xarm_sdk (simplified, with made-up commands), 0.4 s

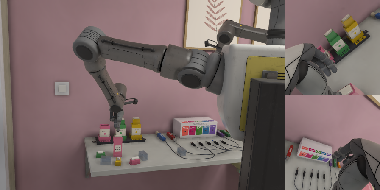R 610 93 456, 0 0 -100, 100 0 0, 104, tips 9 -10 133, 25 112 135, 7 113 135, -11 113 131. L 499 587 161, 0 0 -100, -94 -34 0, 44, tips 14 -21 134, 26 -81 136, 6 -81 136, -11 -44 71. Camera -765 304 563, 98 12 -17, 13 -99 5
right.set_servo_cartesian([609.6, 92.7, 456.1, -179.9, 0.1, 90.0])
right.set_gripper_position(850)
right.move_thumb(8.8, -9.9, 133.1)
right.move_index(24.9, 112.2, 134.9)
right.move_middle(6.5, 112.7, 135.3)
right.move_ring(-11.4, 113.1, 131.4)
left.set_servo_cartesian([499.5, 586.5, 161.2, -179.9, 0.1, -70.3])
left.set_gripper_position(362)
left.move_thumb(13.6, -20.6, 134.2)
left.move_index(25.6, -80.6, 135.8)
left.move_middle(6.5, -81.2, 135.5)
left.move_ring(-10.7, -43.7, 71.2)

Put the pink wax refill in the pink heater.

right.set_servo_cartesian([611.1, 92.9, 455.3, -179.9, 0.1, 90.0])
left.set_servo_cartesian([489.9, 584.4, 151.8, -180.4, -0.1, -70.4])
left.set_gripper_position(366)
left.move_thumb(13.6, -19.9, 134.3)
left.move_index(25.6, -80.3, 135.8)
left.move_middle(6.5, -80.6, 135.5)
left.move_ring(-10.7, -43.7, 71.0)
